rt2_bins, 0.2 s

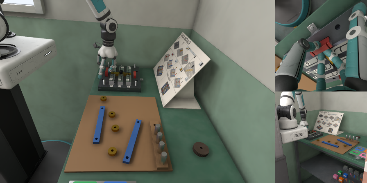R 381 325 59, -5 -2 -100, 99 13 -6, 9, tips 0 -14 146, 95 -31 143, 7 10 146, -7 10 146, -90 -29 145. Base. Camera 601 -517 502, -3 83 -56, 99 9 8

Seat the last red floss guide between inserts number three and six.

0 128 128 125 128 128 128 255 128 128 128 128 128 128 129 128 128 127 127 127 128 128 128 128 128 128
